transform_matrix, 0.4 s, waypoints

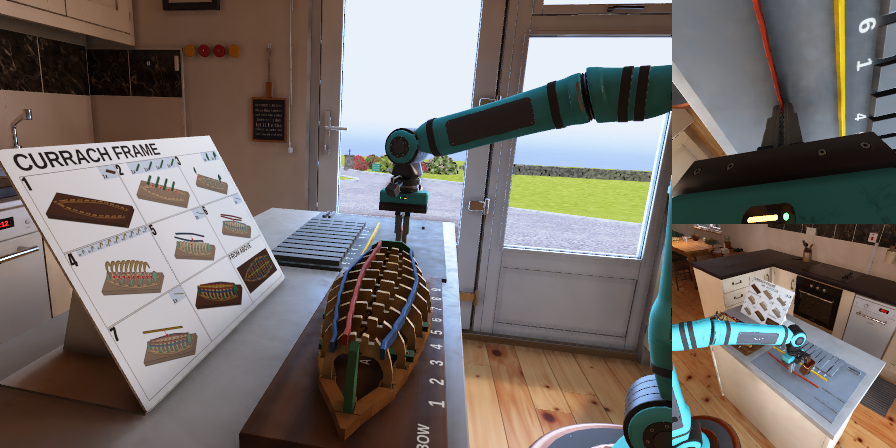R 579 -242 22, 0 0 -100, 100 -9 0, 4. Camera 573 828 309, 15 -96 -23, -99 -16 3
matrix: 0.089 0.996 0.000 0.579 0.996 -0.089 0.004 -0.242 0.004 0.000 -1.000 0.022; gripper: 0.004

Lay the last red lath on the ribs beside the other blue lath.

matrix: 0.089 0.996 0.001 0.579 0.996 -0.089 0.003 -0.225 0.003 0.001 -1.000 0.088; gripper: 0.000
